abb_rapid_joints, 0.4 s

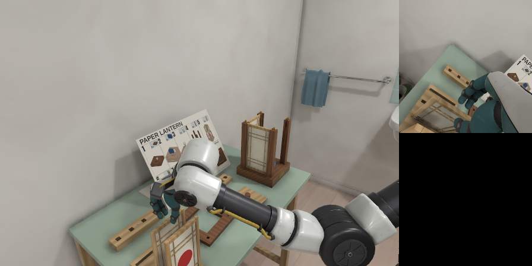R joints 44 -13 73 -30 -86 29, 633 -179 238, 0 0 -100, 87 -49 0, 22, tips 15 28 125, 24 66 126, 6 65 126, -10 40 66, -21 39 59. Torso joints 420. Base. Camera 430 318 714, 20 -88 -43, -98 -20 -4
MoveAbsJ [44.4,-13.0,73.3,-30.0,-85.8,29.3], vmax, fine, tool0;
g_MoveTo 22.5;
Set_thumb [14.8,28.0,124.5];
Set_index [23.6,65.6,125.6];
Set_middle [6.2,65.3,125.7];
Set_ring [-9.8,40.3,65.8];
Set_little [-21.1,39.2,59.4];
Set_torso [419.8];
Set_base [0.0,0.0,0.0];

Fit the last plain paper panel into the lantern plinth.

MoveAbsJ [43.3,-12.9,72.7,-30.0,-84.1,29.9], vmax, fine, tool0;
g_MoveTo 6.6;
Set_thumb [14.8,36.2,124.6];
Set_index [23.7,55.5,125.7];
Set_middle [6.2,55.1,125.8];
Set_ring [-10.0,40.7,66.4];
Set_little [-21.6,39.1,59.7];
Set_base [0.0,0.2,0.0];
